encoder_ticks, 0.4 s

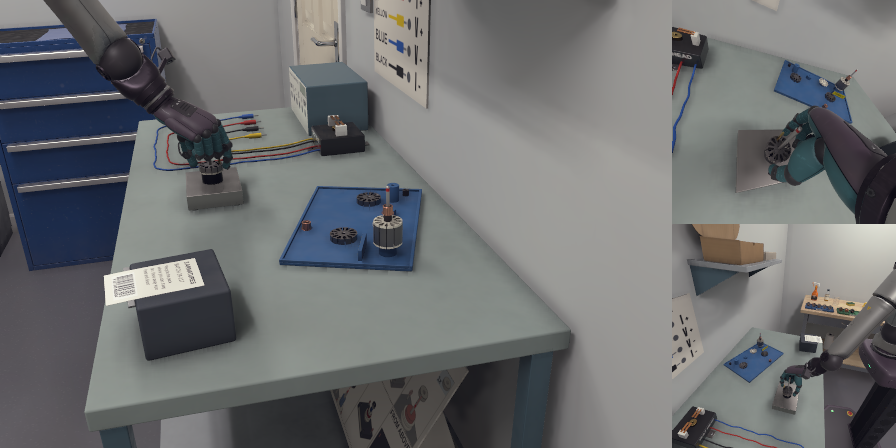R joints -45 40 -13 111 -76 24 148, 514 213 70, 14 18 -97, 81 -59 0, 34, tips 15 13 125, 15 80 126, 6 43 73, -10 40 62, -21 39 58. Torso joints 766. Base. Camera 386 -955 469, 27 86 -42, 95 -32 -4
1531,2504,1905,3310,1179,2326,3730,34,15,13,125,15,80,126,6,43,73,-10,40,62,-21,39,58,766,0,0,2048

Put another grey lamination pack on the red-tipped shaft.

1565,2395,1902,3378,1207,2324,3642,34,15,12,125,15,81,126,6,43,74,-10,40,65,-21,39,59,766,0,0,2048
